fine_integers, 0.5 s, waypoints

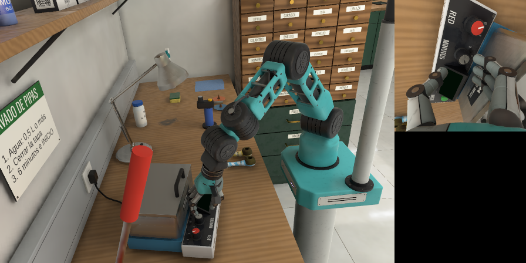R 483 310 116, 25 -5 -97, 95 21 24, 38, tips 0 -27 121, 19 26 123, 0 26 123, -19 25 123. Camera 468 985 740, 1 -88 -48, -100 4 -9
48259,31029,11649,18331,22510,1743,3850,0,-2722,12146,1935,2612,12305,0,2608,12308,-1934,2527,12316

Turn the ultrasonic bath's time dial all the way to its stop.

43297,32009,19449,16941,20826,3135,3845,0,-2677,12044,1935,2607,12278,0,2573,12302,-1935,2564,12322
